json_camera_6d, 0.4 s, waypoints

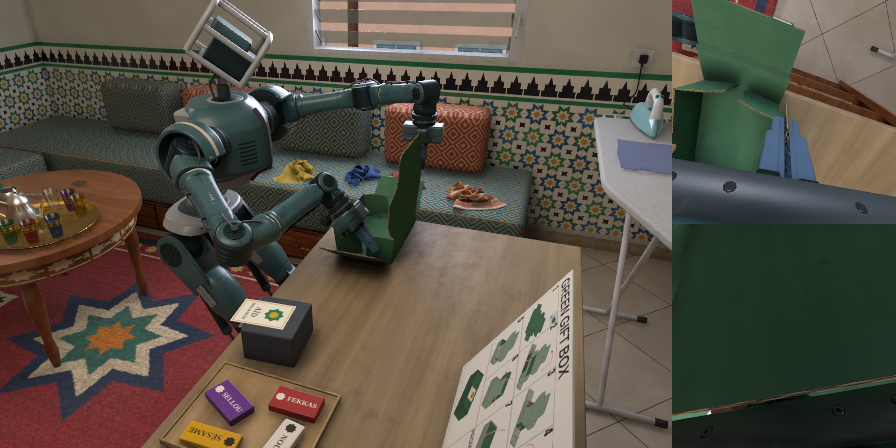R 101 59 1342, 65 76 6, 43 -43 80, 2. L 246 -173 1485, 1 88 47, 96 12 -25, 2. Base. Camera 725, -2 -88 -47
{"right": {"position": [0.101, 0.059, 1.342], "rotation": [-0.626, 0.494, 0.603, 0.428, -0.429, 0.795], "gripper": 0.002}, "left": {"position": [0.246, -0.173, 1.485], "rotation": [0.278, -0.452, 0.848, 0.961, 0.123, -0.249], "gripper": 0.002}, "base": [0.000, 0.000, 0.000]}

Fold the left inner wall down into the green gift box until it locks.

{"right": {"position": [0.102, 0.062, 1.342], "rotation": [-0.622, 0.499, 0.604, 0.430, -0.426, 0.796], "gripper": 0.000}, "left": {"position": [0.260, -0.170, 1.479], "rotation": [0.551, -0.403, 0.731, 0.834, 0.247, -0.494], "gripper": 0.003}, "base": [0.000, 0.000, 0.000]}
